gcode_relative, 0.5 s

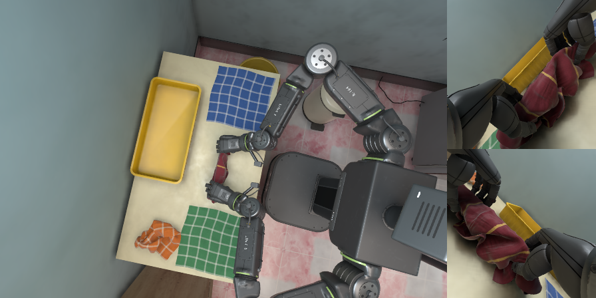R 544 -73 37, 30 10 -95, 90 29 31, 1, tips 13 28 104, 18 45 104, 4 37 105, -10 38 102, -23 40 92. L 532 65 40, 30 -5 -95, -94 15 -31, 29, tips 13 -11 104, 18 -53 106, 3 -52 105, -11 -48 103, -23 -47 92. Base. Camera 517 -6 995, 2 -7 -100, -97 -26 0

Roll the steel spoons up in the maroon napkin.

T1 G91 G1 X-27.5 Y-0.4 Z-7.5 A-0.4 B1.8 C0.0 S0.0
T2 G91 G1 X-26.9 Y-0.1 Z-8.2 A0.4 B2.2 C0.1 S14.1
